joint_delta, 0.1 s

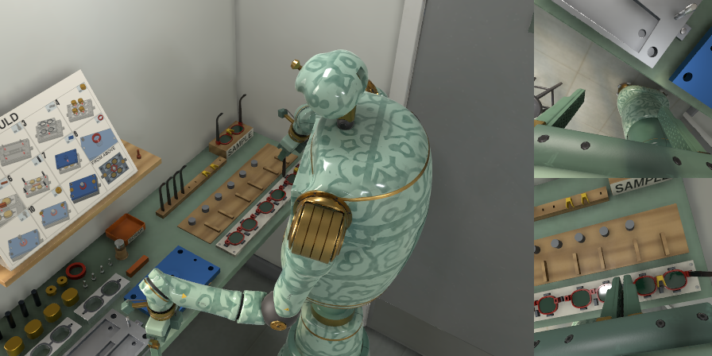R joints -39 37 24 121 55 -76 45, 265 -477 957, 40 -14 -91, -33 -94 0, 4. L joints 10 -5 9 97 41 -131 38, 386 263 910, 0 0 -100, 0 -100 0, 110. Torso joints 499. Base. Camera -93 1138 2321, 18 -73 -66, -97 -26 1

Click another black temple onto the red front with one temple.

R483494513502501511487496 L500500499499499501500500 B500500500
